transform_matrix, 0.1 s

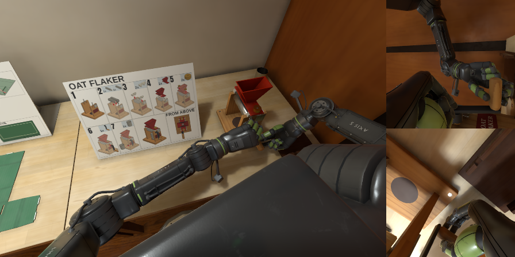R 237 -408 863, 25 93 -28, -6 -28 -96, 16, tips 16 30 124, 25 61 126, 6 61 125, -10 43 56, -22 42 51. L 262 -375 940, 43 -85 -30, 64 52 -57, 0, tips 21 -44 80, 17 -49 125, 6 -44 74, -10 -40 66, -23 -39 60. Base. Head -29 56. Camera 79 -37 1420, 49 -27 -83, -49 -87 0
right matrix: 0.966 -0.062 0.251 0.237 -0.258 -0.277 0.926 -0.408 0.012 -0.959 -0.283 0.863; gripper: 0.016; thumb: 0.016 0.030 0.124; index: 0.025 0.061 0.126; middle: 0.006 0.061 0.125; ring: -0.010 0.043 0.056; little: -0.022 0.042 0.051
left matrix: -0.638 0.637 0.432 0.262 -0.054 0.523 -0.851 -0.375 -0.768 -0.566 -0.299 0.940; gripper: 0.000; thumb: 0.021 -0.044 0.080; index: 0.017 -0.049 0.125; middle: 0.006 -0.044 0.074; ring: -0.010 -0.040 0.066; little: -0.023 -0.039 0.060
base: 0.000 0.000 0.000
head: -0.507 0.979

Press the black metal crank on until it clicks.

right matrix: 0.966 -0.060 0.252 0.238 -0.259 -0.277 0.925 -0.409 0.015 -0.959 -0.283 0.862; gripper: 0.002; thumb: 0.016 0.051 0.116; index: 0.022 0.049 0.121; middle: 0.006 0.052 0.122
left matrix: -0.638 0.629 0.444 0.265 -0.063 0.532 -0.844 -0.376 -0.768 -0.567 -0.300 0.940; index: 0.016 -0.049 0.125; middle: 0.006 -0.043 0.075; little: -0.023 -0.038 0.061
base: 0.001 0.000 0.000
